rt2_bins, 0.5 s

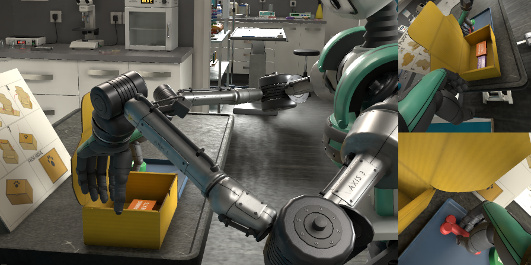R 580 -197 22, 0 1 -100, 100 9 0, 13, tips 16 30 125, 21 58 126, 4 58 126, -13 58 121, -28 54 109. L 487 226 134, 0 1 -100, -48 88 1, 41, tips 15 -19 125, 21 -75 125, 4 -75 126, -12 -76 121, -28 -78 109. Base. Camera 238 1121 484, 12 -96 -25, -99 -13 2

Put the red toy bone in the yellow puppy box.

0 88 138 172 126 128 126 255 128 128 128 128 128 128 128 128 128 128 127 128 128 128 128 128 128 128 128 128 128 145 128 128 128 128 128 128 128 128 128 128 128 128 128 128 128 128 128 128
